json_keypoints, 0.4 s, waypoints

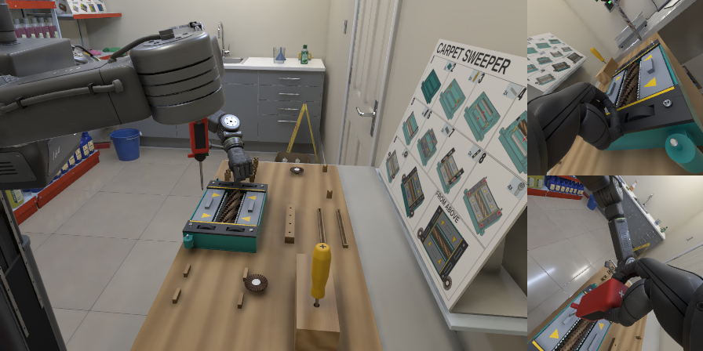R 377 129 308, 3 1 -100, 10 99 1, 35, tips 6 15 104, 22 61 105, 8 64 105, -9 36 47, -18 35 43. L 483 226 59, 5 -33 -94, -16 93 -34, 0, tips 14 -35 89, 17 -44 92, 6 -36 59, -9 -34 52, -18 -33 47. Base. Camera 396 -694 548, 16 88 -44, 99 -17 1
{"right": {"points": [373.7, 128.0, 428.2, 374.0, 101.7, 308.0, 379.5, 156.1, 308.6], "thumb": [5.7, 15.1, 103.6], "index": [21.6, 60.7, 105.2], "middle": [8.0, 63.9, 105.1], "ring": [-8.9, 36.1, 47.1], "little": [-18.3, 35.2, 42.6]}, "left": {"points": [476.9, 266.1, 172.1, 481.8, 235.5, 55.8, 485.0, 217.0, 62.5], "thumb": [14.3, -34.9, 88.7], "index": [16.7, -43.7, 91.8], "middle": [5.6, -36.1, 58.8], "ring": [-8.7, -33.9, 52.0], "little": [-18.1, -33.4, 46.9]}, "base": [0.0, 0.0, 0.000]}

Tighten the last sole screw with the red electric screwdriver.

{"right": {"points": [349.2, 38.0, 423.3, 344.8, 17.8, 303.4, 356.7, 56.2, 303.2], "thumb": [18.4, 56.7, 84.9], "index": [18.0, 40.1, 98.3], "middle": [4.7, 39.8, 94.4], "ring": [-8.7, 36.0, 46.9], "little": [-18.0, 35.2, 42.5]}, "left": {"points": [475.7, 266.8, 168.9, 481.6, 235.9, 52.6, 485.1, 217.0, 59.6], "thumb": [14.7, -33.9, 89.1], "index": [16.1, -40.8, 90.4], "middle": [5.6, -36.2, 58.8], "ring": [-8.9, -34.0, 51.8], "little": [-17.6, -33.7, 47.7]}, "base": [0.0, 0.1, 0.000]}
